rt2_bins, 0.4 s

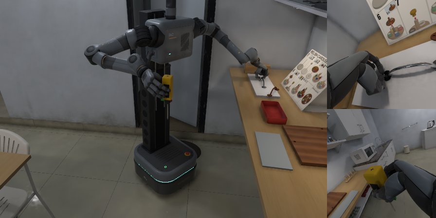R 473 -380 266, 71 51 -49, 61 -79 7, 36, tips 23 18 124, 26 71 125, 6 70 124, -14 68 121. L 380 625 26, 0 0 -100, -43 -91 0, 0, tips 17 -35 108, 25 -54 109, 6 -44 69, -13 -41 61. Base. Camera 1212 -1020 702, -67 56 -48, 64 77 -1

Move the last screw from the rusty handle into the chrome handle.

0 128 128 128 128 128 128 200 128 128 128 128 128 128 128 128 128 128 128 128 128 128 128 128 128 128 238 128 133 128 129 122 128 128 128 130 128 128 130 128 128 128
